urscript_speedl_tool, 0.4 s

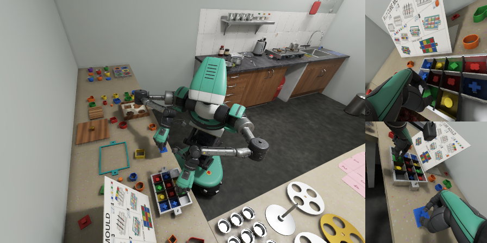R -67 780 675, 0 100 1, -42 1 -91, 5, tips 15 33 124, 16 60 125, 7 45 63, -10 43 56, -22 41 51. L 47 812 430, 1 100 0, 42 0 91, 6, tips 16 -32 124, 16 -60 125, 7 -45 63, -10 -43 55, -22 -42 51. Base. Camera 854, 4 64 77, 100 -7 0

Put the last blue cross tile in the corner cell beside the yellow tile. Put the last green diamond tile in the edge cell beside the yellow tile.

speedl(in_tool([0.000, 0.000, 0.000, 0.00, 0.00, 0.00]), a=5) # right
rq_move(255) # right
set_thumb([0.000, 0.000, 0.000]) # right
set_index([0.000, 0.000, 0.000]) # right
set_middle([0.000, 0.000, 0.000]) # right
set_ring([0.000, 0.000, 0.000]) # right
set_little([0.000, 0.000, 0.000]) # right
speedl(in_tool([0.002, 0.000, 0.023, 0.00, 0.00, 0.00]), a=5) # left
rq_move(255) # left
set_thumb([0.000, 0.000, 0.000]) # left
set_index([0.000, 0.000, 0.000]) # left
set_middle([0.000, 0.000, 0.000]) # left
set_ring([0.000, 0.000, 0.000]) # left
set_little([0.000, 0.000, 0.000]) # left
set_base([0.000, 0.000, 0.000])
